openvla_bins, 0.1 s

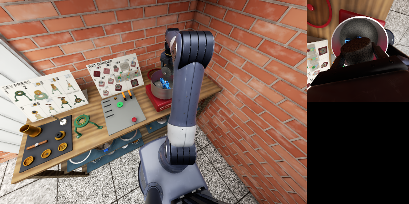R 104 -223 731, 1 59 80, 82 45 -34, 78. Base. Camera 757, 0 -58 -81

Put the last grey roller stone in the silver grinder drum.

138 135 141 129 141 148 159 128 128 128
